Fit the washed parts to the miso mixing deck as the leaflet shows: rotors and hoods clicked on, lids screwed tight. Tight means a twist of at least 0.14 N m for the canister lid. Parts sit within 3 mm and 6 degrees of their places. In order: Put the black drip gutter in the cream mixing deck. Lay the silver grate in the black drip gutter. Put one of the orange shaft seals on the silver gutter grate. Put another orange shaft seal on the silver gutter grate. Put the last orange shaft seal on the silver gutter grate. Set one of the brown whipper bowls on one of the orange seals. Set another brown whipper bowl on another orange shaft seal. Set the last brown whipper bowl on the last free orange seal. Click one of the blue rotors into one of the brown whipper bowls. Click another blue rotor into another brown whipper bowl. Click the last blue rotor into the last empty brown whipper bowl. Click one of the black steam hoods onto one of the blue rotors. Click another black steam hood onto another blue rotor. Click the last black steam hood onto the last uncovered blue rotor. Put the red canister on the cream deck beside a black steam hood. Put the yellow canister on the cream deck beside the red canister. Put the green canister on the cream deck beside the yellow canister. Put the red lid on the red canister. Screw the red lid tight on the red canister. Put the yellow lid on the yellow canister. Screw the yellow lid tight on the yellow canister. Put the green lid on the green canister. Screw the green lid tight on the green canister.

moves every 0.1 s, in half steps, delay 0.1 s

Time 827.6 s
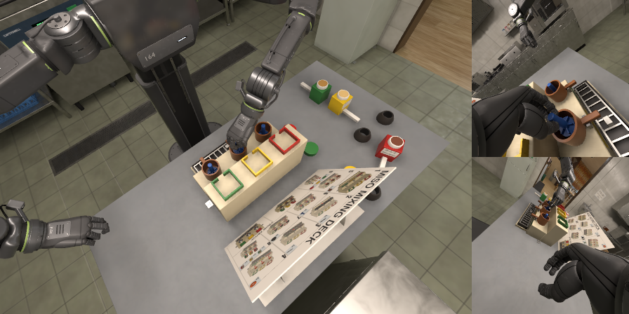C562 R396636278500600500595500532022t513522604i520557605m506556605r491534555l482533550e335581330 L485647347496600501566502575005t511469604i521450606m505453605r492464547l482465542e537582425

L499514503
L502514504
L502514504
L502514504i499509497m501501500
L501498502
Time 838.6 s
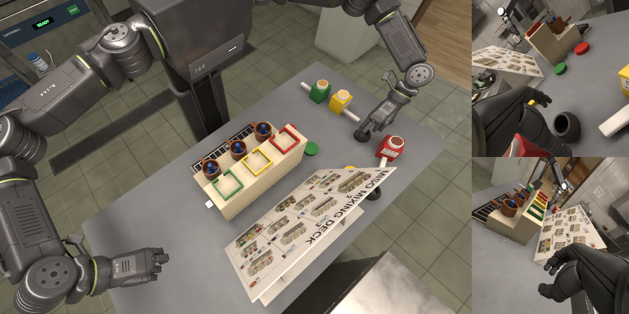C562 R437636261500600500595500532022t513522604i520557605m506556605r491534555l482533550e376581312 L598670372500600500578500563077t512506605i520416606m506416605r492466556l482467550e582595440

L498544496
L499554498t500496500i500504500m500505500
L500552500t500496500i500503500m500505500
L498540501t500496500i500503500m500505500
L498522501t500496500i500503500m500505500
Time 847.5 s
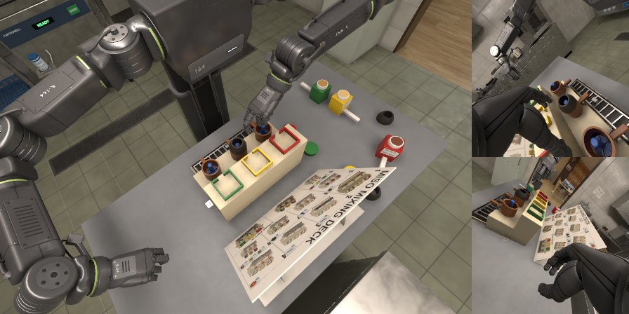C562 R437636261500600500595500532022t513522604i520557605m506556605r491534555l482533550e376581312 L505628355499600498577502564077t513506605i520416606m506416606r492466555l482467550e579573414

L669456530502450499500
L674476512502448499500e503502632
L675498493502446499500e497508593
L673524474502446499500e496514551
L666548455502446499500e500520513
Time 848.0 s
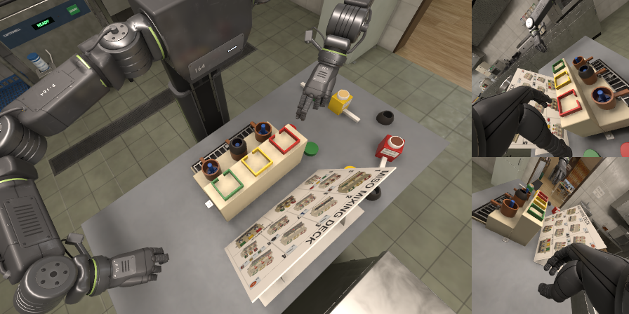C562 R437636261500600500595500532022t513522604i520557605m506556605r491534555l482533550e376581312 L539622358499600498550502587077t513506605i520416606m506416606r492466555l482467550e583571445

L653568439502448499500e504522480
L640582426501452497500e505526448
L626596417501454497500e505528428
L614606410499456498500
L602614404498460496500
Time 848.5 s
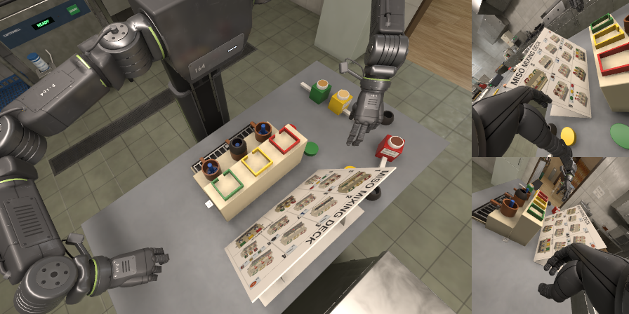C562 R437636261500600500595500532022t513522604i520557605m506556605r491534555l482533550e376581312 L569637344499600500518500598077t513506605i520416606m506416606r492466555l482467550e583576441

L593618400498462496500
L582620401498466496500
L573620401498468496500e462572374
L560606414498472496500e455570384
L545582433498478496500e455560406
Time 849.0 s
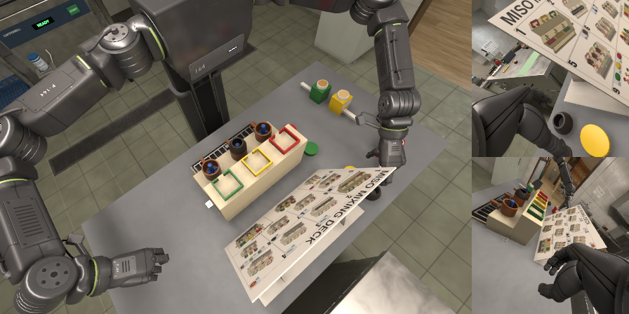C562 R437636261500600500595500532022t513522604i520557605m506556605r491534555l482533550e376581312 L587661324498600500493500600077t513506605i520416606m506416606r492466555l482467550e580588418

L528554457e464544437
hold
L505512493
hold
hold
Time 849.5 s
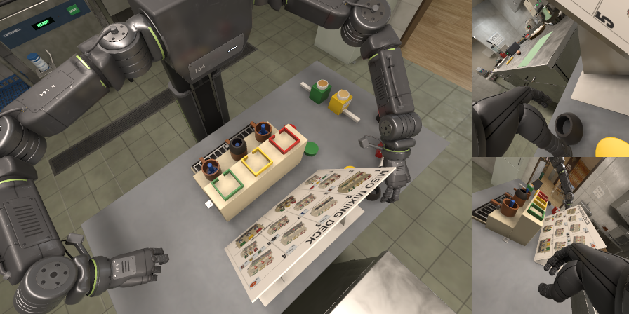C562 R437636261500600500595500532022t513522604i520557605m506556605r491534555l482533550e376581312 L592670316500600500485500599077t513506605i520416606m506416606r492466555l482467550e574596406

hold
L500514504500498500500t500497500i500502500m500502500
L500528504t500495500i500504500m500504500
L498546505i500504500
L498556505t500496500i500504500m500504500
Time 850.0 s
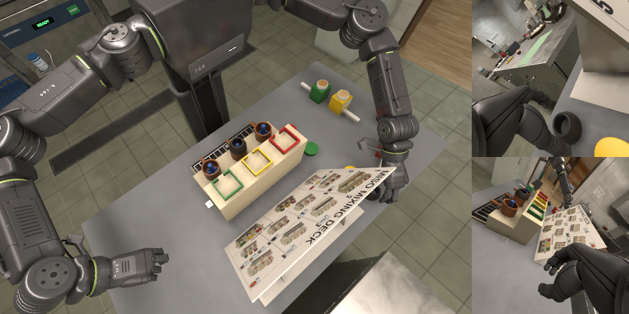C562 R437636261500600500595500532022t513522604i520557605m506556605r491534555l482533550e376581312 L592673316500600500485500599071t513502605i520419606m506419606r492466555l482467550e574597405

L498552505t500496500i500504500m500505500
L499540503t500496500i500504500
L499524503t500496500i500503500m500505500
Lt500496500i500504500m500505500
Lt500496500i500504500m500505500
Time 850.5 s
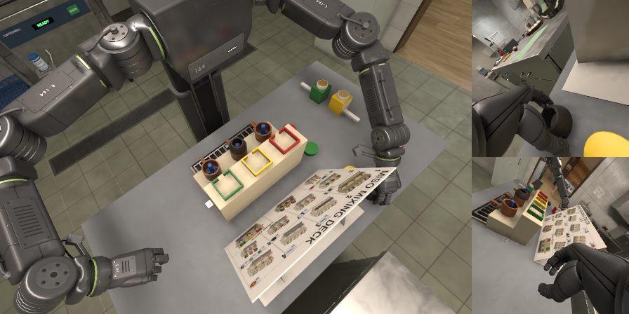C562 R437636261500600500595500532022t513522604i520557605m506556605r491534555l482533550e376581312 L592682316500600500485500599059t513497605i520424606m506425606r492466555l482467550e570604403

Lt500496500m500505500
Lt500496500i500504500m500505500
Lt500501500m500500499
Li500499500m500501500
Lt500492500i499501500m500503499r500500499l500500499
L500488504t500484499i499504500m499507499r500500497l501500498
L500470504t501480498i499508499m499510498
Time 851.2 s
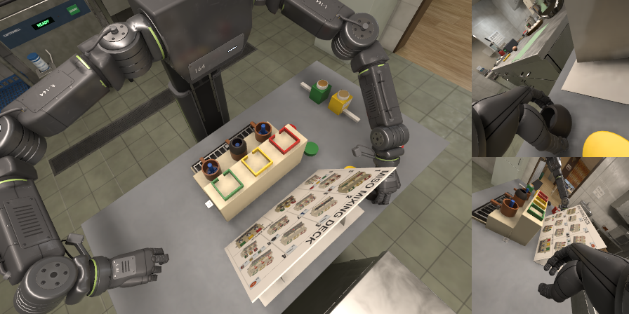C562 R437636261500600500595500532022t513522604i520557605m506556605r491534555l482533550e376581312 L592682316500600500484500599054t513495605i520428606m506429605r492466555l482467550e570604403

L497450513i500509499l501499498
L492434529499500498500t501482498i500510499m500512498r500500498l501500498e538440535
L481420556501504497500r500500498e549424563
L465406587501510497500r500500498l500500498
L447394605501520497500t500481498m500511498r500500498l500500498
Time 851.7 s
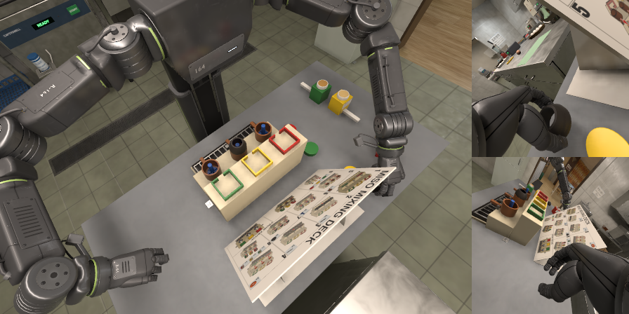C562 R437636261500600500595500532022t513522604i520557605m506556605r491534555l482533550e376581312 L590670321502600500485501599051t513493605i520429605m505430605r492466551l483467547e576595409

L427386610501532497500
L407384600502548499500r500500498l500500498
L386388586502564499500e514444587
L369394565501578497500e504452556
L355404545501590497500r500499499l500499499
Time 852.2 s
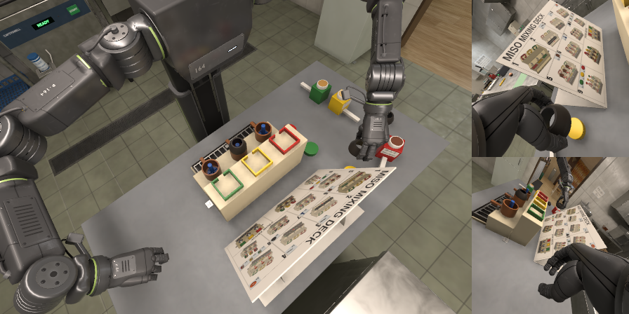C562 R437636261500600500595500532022t513522604i520557605m506556605r491534555l482533550e376581312 L573648341504600499515501599051t513493605i520429605m505430605r492466549l482467544e583581433

L344416528501596497500
L335428513501600497500
L330440500499602498500
L325452489500600500500r500499499l500499500e484490396
Re502504499 L323464481498598501500e472496373
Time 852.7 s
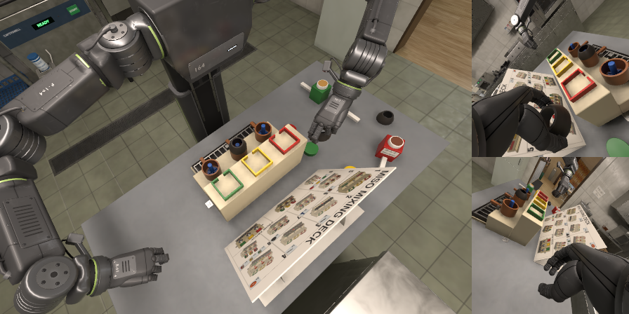C562 R437636261500600500595500532022t513522604i520557605m506556605r491534555l482533550e376580312 L541632344506600495573499568051t513493605i520429605m505430605r492465548l482466543e583575431

L322476475498592501500e461504359
Re504496498 L322488470498586501500e445510349
L321500469496578502500e428520346
L321512469496568502500e412526350
L323520468495560503500e398528359
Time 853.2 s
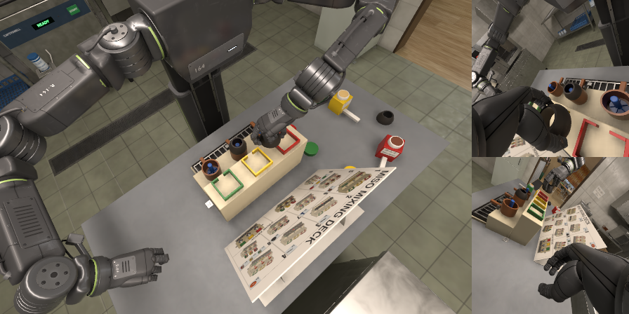C562 R437636261500600500595500532022t513522604i520557605m506556605r491534555l482533550e376581312 L505629338503600492599499513051t513493605i520429605m505430605r492464547l482465543e575575402

L326532469495548503500e389530372
L329542471495538503500
L345546477495526503500
L371546484496516502500e404548434
L411544491496508502500e431556461
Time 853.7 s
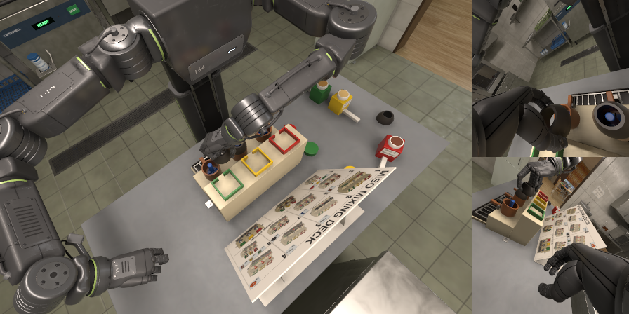C562 R437636261500600500595500532022t513522604i520557605m506556605r491534555l482533550e376581312 L471637331499599490599499483051t513493605i520429605m505430605r492464547l482465543e553581377

L449548496e459568485
L478550500e477568498
L492546502e487560504
L497534504e491542504
Le495524503
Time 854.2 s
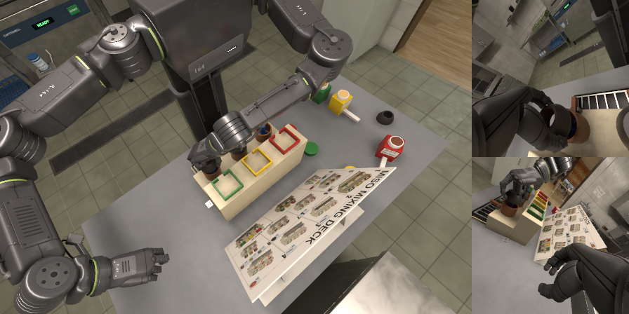C562 R437636261500600500595500532022t513522604i520557605m506556605r491534555l482533550e376581312 L462647329498599489598500481051t513493605i520429605m505430605r492464547l482465543e544593372

hold
hold
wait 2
L502502504497500499500e499510503
L503504505i498509500m501511498e500516504
L503506505e502522508
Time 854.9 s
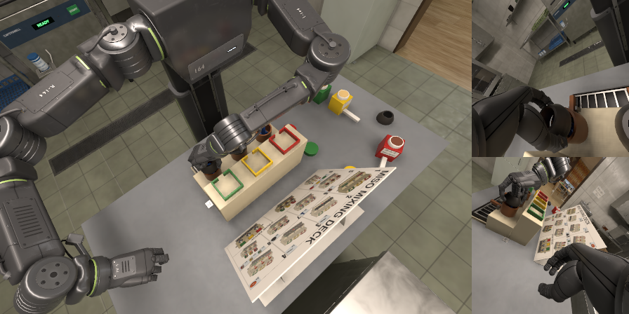C562 R437636261500600500595500532022t513522604i520557605m506556605r491534555l482533550e376581312 L462648329498599488598499481051t513493605i520429605m505430605r492464547l482465543e543596373

L502508504498500501500e499524507
L501508506e498520505
L502506508500500500500
L502504508508500498500
L502504504516500496500
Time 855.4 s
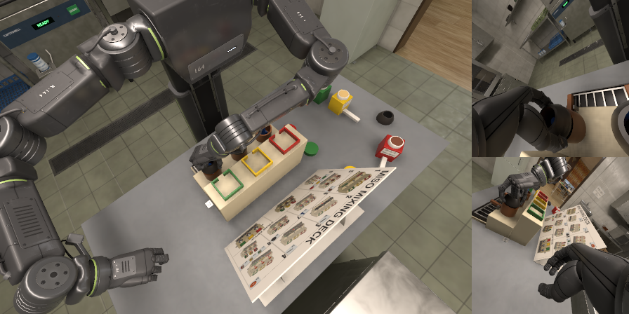C562 R437636261500600500595500532022t513522604i520557605m506556605r491534555l482533550e376581312 L463650330498599487598499481051t513493605i520429606m506430605r492464547l482465543e544600374

L499506498518500496500
L498508496516500496500
L499508498510500497500
L500506500506500499500
hold
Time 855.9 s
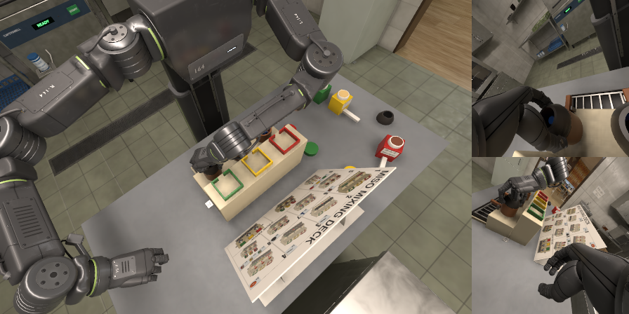C562 R437636261500600500595500532022t513522604i520557605m506556605r491534555l482533550e376581312 L463651330500600498598499481051t513493605i520429606m506430605r492464547l482465543e540601373

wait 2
Lt500485499i499507500m500508499
L501500502t500494500i500503500m500503500
Lt500501500i500499500m500499500
Lt500501500i500499500m500499500
Lt500501500i500498500m500498500
Lt500502500i500498500m500498500
Lt500505500i500495500m500494500r500500501l500500501
